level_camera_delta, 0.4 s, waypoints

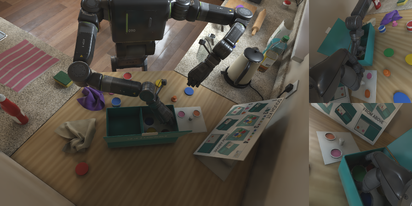R 171 942 494, 11 99 13, 77 0 -64, 45, tips 15 15 124, 24 75 126, 6 75 125, -10 42 56, -22 42 51. L 281 796 622, -7 100 -6, 78 9 61, 0, tips 21 -44 80, 17 -47 124, 6 -44 75, -10 -40 67, -22 -39 60. Base. Camera 988, 10 85 52, 99 -12 0

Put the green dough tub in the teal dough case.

R499504500500500500485t500506499i500497499m500497499r500500500l500500500 L500500500t500500500i500500500m500500500r500500500l500500500 B500500500
